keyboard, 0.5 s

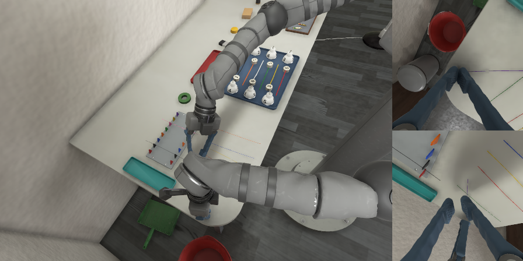R -75 622 292, -25 85 -47, 91 37 19, 14. L -54 663 124, -2 99 -14, 13 14 98, 0. Camera 688, -10 84 54, 99 12 0

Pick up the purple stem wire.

L> d3 f16 s8
